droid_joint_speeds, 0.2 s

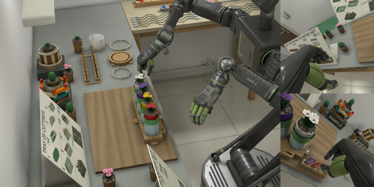R joints 103 46 -109 106 -119 62 -109, 542 -188 135, -1 0 -100, 100 -1 -1, 5, tips 15 32 125, 16 61 126, 6 44 75, -10 40 66, -21 39 59. L joints 108 76 -83 122 71 -95 66, 431 362 275, 0 0 -100, -90 -43 0, 66, tips 15 -6 125, 21 -87 126, 4 -88 126, -12 -88 122, -27 -89 109. Torso joints 385. Base. Camera 873 1548 1301, -14 -80 -59, -98 20 -4

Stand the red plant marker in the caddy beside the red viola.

[0.00, 0.01, -0.01, 0.02, -0.02, 0.00, 0.01, 0.94, 0.000, 0.000, 0.000, 0.000, 0.000, 0.000, 0.000, 0.000, 0.000, 0.000, 0.000, 0.000, 0.000, 0.000, 0.000, 0.00, 0.00, 0.00, 0.00, 0.00, 0.00, 0.00, 0.31, 0.000, 0.000, 0.000, 0.000, 0.000, 0.000, 0.000, 0.000, 0.000, 0.000, 0.000, 0.000, 0.000, 0.000, 0.000, 0.000, 0.000, 0.000, 0.00]
